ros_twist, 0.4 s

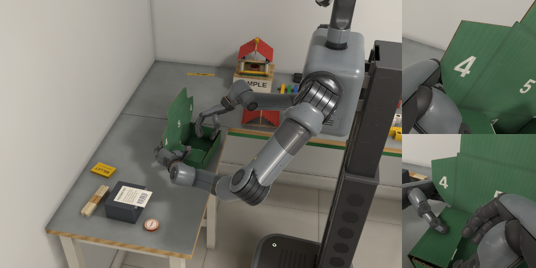R 464 -18 128, 3 48 -87, 100 -2 2, 32, tips 16 22 124, 26 71 125, 6 71 124, -15 71 121. L 572 45 80, -4 -93 -37, -100 5 0, 96, tips 17 8 122, 29 -106 124, 6 -107 125, -18 -108 121. Base. Camera 82 1265 1152, 24 -76 -61, -96 -30 -1

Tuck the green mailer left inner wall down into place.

right_twist: {linear: {x: 0.096, y: 0.090, z: -0.051}, angular: {x: -0.12, y: -0.04, z: -0.43}}
right_gripper: {position: 0.033}
right_thumb: {thumb_x: 0.000, thumb_y: 0.000, thumb_z: 0.000}
right_index: {index_x: 0.000, index_y: 0.000, index_z: 0.000}
right_middle: {middle_x: 0.000, middle_y: 0.000, middle_z: 0.000}
right_ring: {ring_x: 0.000, ring_y: 0.000, ring_z: 0.000}
left_twist: {linear: {x: 0.000, y: 0.000, z: 0.000}, angular: {x: 0.00, y: 0.00, z: 0.00}}
left_gripper: {position: 0.096}
left_thumb: {thumb_x: 0.000, thumb_y: 0.000, thumb_z: 0.000}
left_index: {index_x: -0.001, index_y: -0.002, index_z: 0.000}
left_middle: {middle_x: 0.000, middle_y: 0.000, middle_z: 0.000}
left_ring: {ring_x: 0.000, ring_y: 0.000, ring_z: 0.000}
cmd_vel: {linear: {x: 0.000, y: 0.000}, angular: {z: 0.000}}
